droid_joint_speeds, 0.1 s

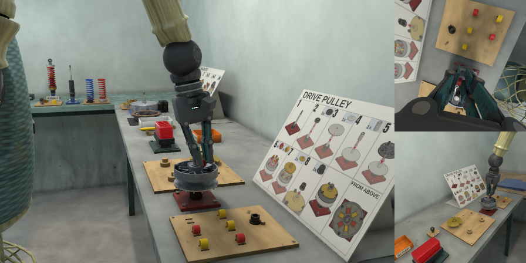R joints 161 1 0 137 -31 -17 132, 534 -260 934, 15 -13 -98, -96 23 -17, 13. Torso joints 561. Camera 122 -948 1186, 49 84 -23, 87 -50 0

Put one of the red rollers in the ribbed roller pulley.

[-0.03, -0.03, -0.02, 0.03, 0.00, 0.07, 0.01, 0.93, 0.000]
